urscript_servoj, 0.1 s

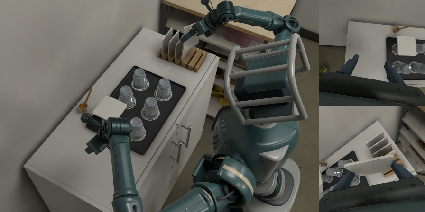R joints 105 87 -77 126 -95 84 59, 422 -360 995, 57 2 -82, -27 -94 -21, 101. L joints 134 64 -115 118 -87 73 44, 469 261 991, 49 -9 -87, -17 -99 0, 76. Torso joints 263. Base. Camera 26 707 2002, 27 -54 -80, -88 -48 3
servoj([1.8250, 1.5119, -1.3523, 2.1944, -1.6526, 1.4610, 1.0286]) # right
rq_move(22) # right
servoj([2.3406, 1.1169, -2.0112, 2.0643, -1.5160, 1.2660, 0.7604]) # left
rq_move(80) # left
set_torso([0.263])
set_base([0.000, 0.000, 0.0000])

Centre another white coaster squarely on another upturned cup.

servoj([1.8432, 1.3383, -1.3562, 2.1748, -1.5957, 1.5511, 1.3161]) # right
rq_move(45) # right
servoj([2.3409, 1.1172, -2.0109, 2.0640, -1.5152, 1.2660, 0.7595]) # left
set_base([0.000, 0.000, -0.0001])
